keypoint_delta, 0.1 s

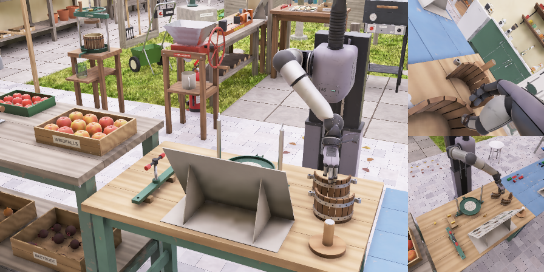R 441 839 1506, 0 100 0, -26 0 -97, 26, tips 13 20 104, 20 58 105, 6 59 105, -9 34 55. Base. Camera 938, -1 40 92, 100 2 0

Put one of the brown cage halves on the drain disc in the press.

R500521500499499496502499504t500499500r500500500 B500500500
